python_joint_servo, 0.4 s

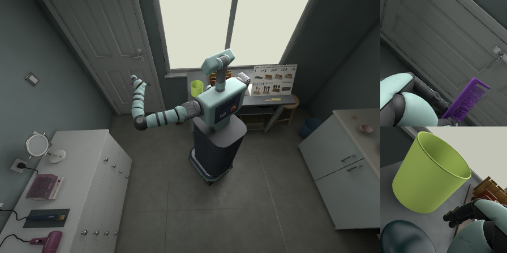R joints 15 32 -45 128 41 -133 138, 357 -169 842, 6 8 -99, 80 -59 0, 81, tips 13 -10 104, 18 88 105, 3 88 105. L joints 36 89 -19 111 60 -49 63, 564 391 1185, 57 0 -82, -82 1 -57, 0, tips 13 -31 104, 18 -41 105, 3 -42 105. Torso joints 289. Base. Camera -517 595 1996, 48 -31 -82, -58 -81 -4
right.servo_j([0.264, 0.554, -0.787, 2.240, 0.718, -2.328, 2.405])
right.gripper.move(0.081)
right.move_thumb(0.013, -0.010, 0.104)
right.move_index(0.018, 0.088, 0.105)
right.move_middle(0.003, 0.088, 0.105)
left.servo_j([0.636, 1.558, -0.329, 1.937, 1.050, -0.856, 1.108])
left.gripper.move(0.000)
left.move_thumb(0.013, -0.031, 0.104)
left.move_index(0.018, -0.041, 0.105)
left.move_middle(0.003, -0.042, 0.105)
torso.move(0.289)
base.move(0.000, 0.000, 0.000)

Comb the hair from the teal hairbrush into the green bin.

right.servo_j([0.267, 0.563, -0.809, 2.217, 0.692, -2.281, 2.401])
right.move_thumb(0.013, -0.009, 0.104)
right.move_middle(0.003, 0.089, 0.105)
left.move_thumb(0.014, -0.043, 0.099)
left.move_index(0.017, -0.036, 0.104)
left.move_middle(0.004, -0.038, 0.103)
